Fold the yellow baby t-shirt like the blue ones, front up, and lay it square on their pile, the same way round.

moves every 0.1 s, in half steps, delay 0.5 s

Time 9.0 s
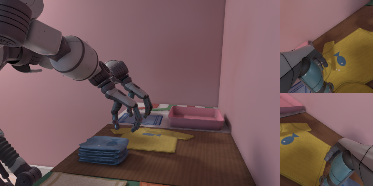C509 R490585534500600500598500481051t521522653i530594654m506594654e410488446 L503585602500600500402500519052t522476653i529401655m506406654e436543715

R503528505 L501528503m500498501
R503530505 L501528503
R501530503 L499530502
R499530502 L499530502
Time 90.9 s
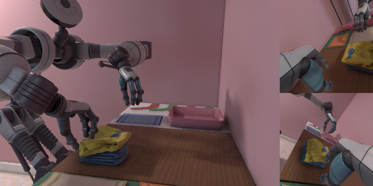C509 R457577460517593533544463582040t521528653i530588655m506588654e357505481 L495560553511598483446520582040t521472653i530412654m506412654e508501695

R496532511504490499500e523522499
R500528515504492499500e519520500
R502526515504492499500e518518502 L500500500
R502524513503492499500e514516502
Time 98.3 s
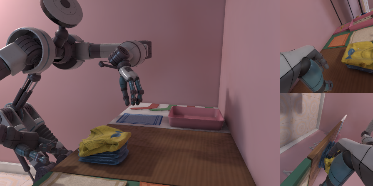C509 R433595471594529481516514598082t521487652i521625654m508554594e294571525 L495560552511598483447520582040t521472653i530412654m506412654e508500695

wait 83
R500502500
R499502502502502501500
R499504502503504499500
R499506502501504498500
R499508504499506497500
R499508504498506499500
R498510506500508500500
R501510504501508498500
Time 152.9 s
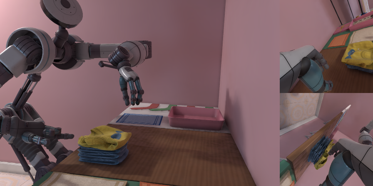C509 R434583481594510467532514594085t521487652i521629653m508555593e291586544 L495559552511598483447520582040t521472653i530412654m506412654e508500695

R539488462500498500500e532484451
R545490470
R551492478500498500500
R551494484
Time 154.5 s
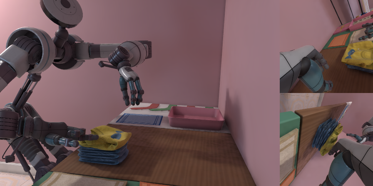C509 R461579465595508471528514595085t521486652i521629653m508555593e315583521 L495560552511598483447520582040t521472653i530412654m506412654e508500695

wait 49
R497502501500502500500
R496504501500504500500e488498505
R494506500500506500500
R493506502500508500500
R492508504500508500500
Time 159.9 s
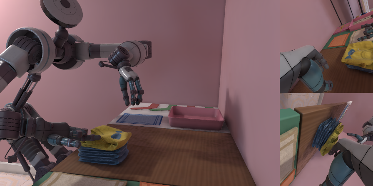C509 R462579466595508471528514595085t521486652i521629653m508555593e315583521 L495560552511598483447520582040t521472653i530412654m506412654e508500695

R492510504500510500500
R492512504500510500500
R492512504500508500500
R494512506500508500500
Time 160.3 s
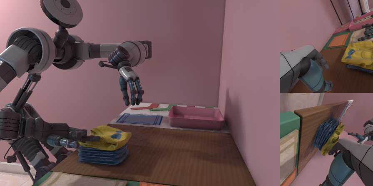C509 R461580466594509467532514594085t521486652i521629653m508555593e313583522 L495560552511598483447520582040t521472653i530412654m506412654e508500695

R496514507500508500500
R495516509500506500500
R497516510500504500500
R497516510500504500500
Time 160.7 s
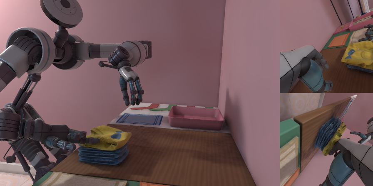C509 R459582466592509461538514592085t521486652i521629653m508555593e310585526 L495560552511598483447520582040t521472653i530412654m506412654e508500695

R500512513e490504512
R502510515500502500500e491502508
R502506515e494502506
R502504513e496502507
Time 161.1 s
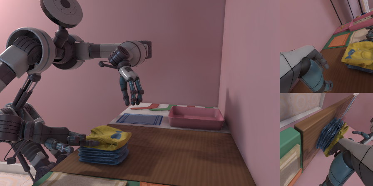C509 R458586468590509457542514590085t521486652i521629653m508555593e308587529 L495560552511598483447520582040t521472653i530412654m506412654e508500695

R502502513e496500505
R502504513e496500505
R503504511i501502499e497502503
R503502509500500500500e497502503
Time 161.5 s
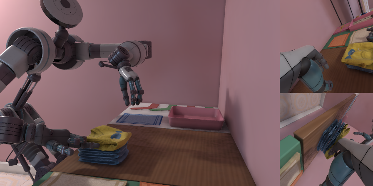C509 R458588470589508455544514589084t521486652i521629653m508555593e306588531 L495560552511598483447520582040t521472653i530412654m506412654e508500695

R502500507e497500501
R501500504i501503499e497500501
Re499500502
hold
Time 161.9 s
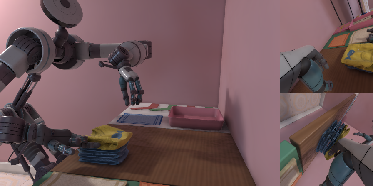C509 R459588473589509455543514589084t521486652i521628653m508555593e306588532 L495560552511598483447520582040t521472653i530412654m506412654e508500695

Ri501502499
hold
Ri501501499
Ri501499500
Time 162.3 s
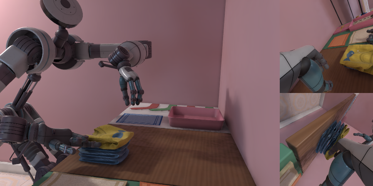C509 R459588474589509455544513589085t521486652i521629652m508555593e305588532 L495560552511598483447520582040t521472653i530412654m506412654e508500695

Ri501497501
Ri501494503
Ri501492503
hold
Ri500503499
Ri499508498
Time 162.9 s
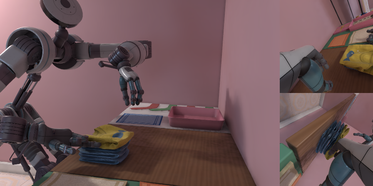C509 R459588474589509455544513589084t521486652i522628652m508555593e306588533 L495560552511598483447520582040t521472653i530412654m506412654e508500695

Ri499509498
hold
hold
hold
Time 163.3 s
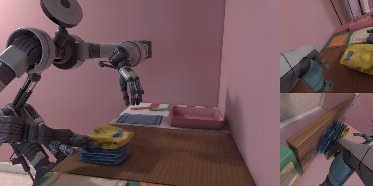C509 R459588474589509455543514589080t521486652i523620655m508555593e305588533 L495560552511598483447520582040t521472653i530412654m506412654e508500695

hold
hold
hold
hold
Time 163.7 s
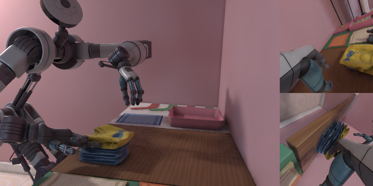C509 R459588474589509455544514589085t521486651i522629653m508555593e305588533 L495560552511598483447520582040t521472653i530412654m506412654e508500695

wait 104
L496502501500502500500
L492506500500506500500
L485514500500510500500
L479522500500514500500
L471528499500518500500
L467532498499522502500
L465538498499526502500e501514504
L465544498500528500500
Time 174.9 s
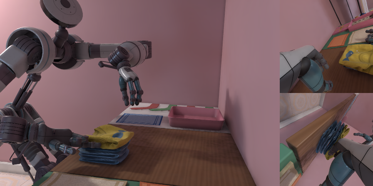C509 R459588474589509455544514589084t521486652i522628653m508555593e305588533 L493560552510598483449520584040t521472653i530412654m506412654e508501695

L466546496500530500500
L468548494499532502500
L471550493499532502500e501508498
L473550494500530500500e499504489
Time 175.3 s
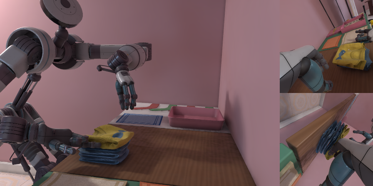C509 R459588474589509455544514589084t521486652i522628653m508555593e305588532 L487567552508598481461520590040t522472653i530412654m506412654e508505696

L477550493500530500500e499494483
L479550493499530502500e498490479
L483546493499528502500e498482479
L487540494499524502500e496476472
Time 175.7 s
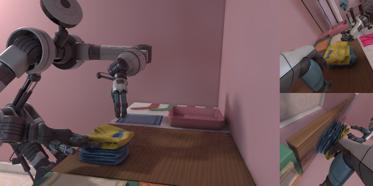C509 R459588474589509455544514589084t521486652i522628653m508555593e305588532 L480576551503598480482520596040t521472653i530412654m506412654e508508695

L492536493500520500500
L494530494500516500500
L497520497500512500500e497486482
L499512497500508500500e499498491
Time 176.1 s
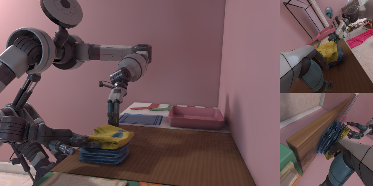C509 R459588474589509455544514589084t521486652i522628653m508555593e305588532 L475587549499598480504520598040t521472653i530412654m506412654e508506691

Le499504496
hold
hold
L498500499
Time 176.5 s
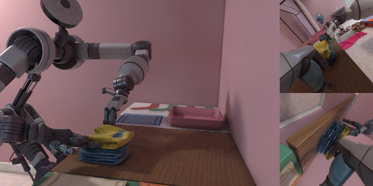C509 R459588474589509455544514589084t521486652i522628653m508555593e305588532 L473594548497598480517520596040t521472653i530412654m506412654e507502686

hold
hold
hold
hold
hold
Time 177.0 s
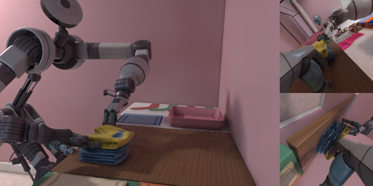C509 R459588474589509455544514589084t521486652i522628653m508555593e305588532 L473595548496598480519520596040t521472653i530412654m506412654e507502685

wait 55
L499502497493500502500
L499506496484500504500
L499508496480500504500
L499506496482500505500
L498504493484500504500
L499504491487500502500
L499504491491500501500
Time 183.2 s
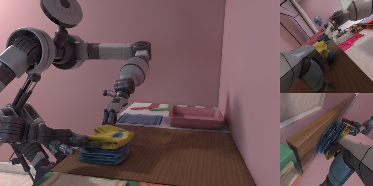C509 R459588474589509455544514589084t521486652i522628653m508555593e305588532 L473596547495597475519525595040t521472653i530412654m506412654e508507688

L500502492493500502500
L499502491493500502500
L498502493
L498502493496500501500
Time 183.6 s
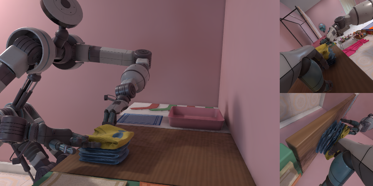C509 R459588474589509455543514589084t521486652i522628653m508555593e305588532 L472596545493593464519537591040t521472653i530412654m506412654e508519693

L499502491496500501500
R500498500 L499504491496500501500
L499500491
R500496500 L498500493
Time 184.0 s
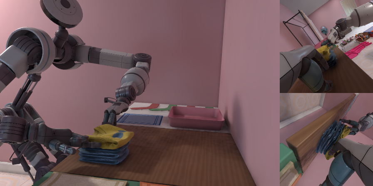C509 R459588474589509455544514589084t521486652i522628653m508555593e305588532 L472597544491591460518541590040t521472653i530412654m506412654e507523694

R500494500 L498500493498500499500
R500494500 L498500493
R501496498 L498502493
R499496496500498500500 L498502493
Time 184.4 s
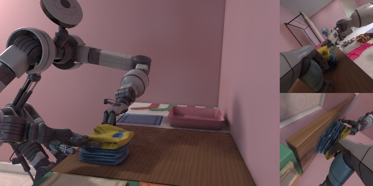C509 R459588474589509455544514589084t521486652i522628653m508555593e305588532 L472597542491590458518543588040t521472653i530412654m506412654e507526694

R500496494 L498502493
R500498494500498500500 L500500494
R499498496 L500500494
R499498496500498500500 L500500494
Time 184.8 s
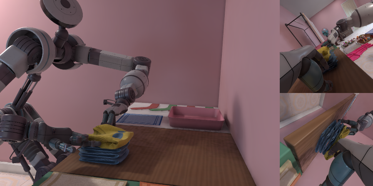C509 R459587474589509455544514589084t521486652i522628653m508555593e305587532 L471597540491590457518544588040t521472653i530412654m506412654e506528693

R499500496 L498500493
R501500496500498500500 L498500493
R501500496
R499500496 L499500496
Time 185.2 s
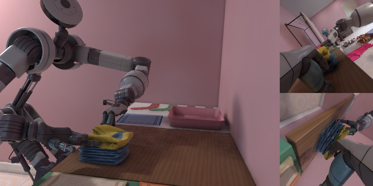C509 R459586473590509456542514590084t521486652i522628653m508555593e306587531 L471597539491590457518544588040t521472653i530412654m506412654e506528692

R499502496500498500500 L500500494
L498500493
R501502498 L499500496m500500501
R501502498 L499500497
